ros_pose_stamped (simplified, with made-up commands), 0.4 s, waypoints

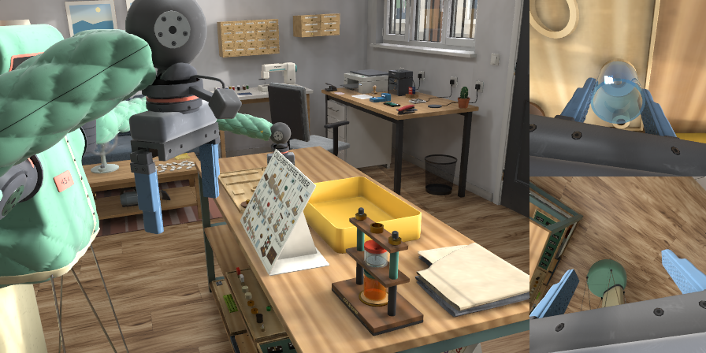R 587 -652 521, 0 0 -100, -43 -90 0, 110. L 712 716 64, 0 0 -100, 100 7 0, 57. Base. Camera 707 -1216 742, -3 95 -32, 100 2 -5
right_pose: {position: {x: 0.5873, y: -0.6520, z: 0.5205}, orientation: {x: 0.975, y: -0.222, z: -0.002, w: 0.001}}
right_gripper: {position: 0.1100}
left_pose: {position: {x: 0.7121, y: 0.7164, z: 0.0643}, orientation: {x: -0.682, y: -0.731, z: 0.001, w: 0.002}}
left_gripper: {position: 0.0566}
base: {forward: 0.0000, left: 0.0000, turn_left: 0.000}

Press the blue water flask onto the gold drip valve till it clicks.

right_pose: {position: {x: 0.5869, y: -0.6520, z: 0.5207}, orientation: {x: 0.975, y: -0.222, z: -0.002, w: 0.000}}
left_pose: {position: {x: 0.7125, y: 0.7157, z: 0.0879}, orientation: {x: -0.682, y: -0.731, z: 0.001, w: 0.002}}
left_gripper: {position: 0.0468}
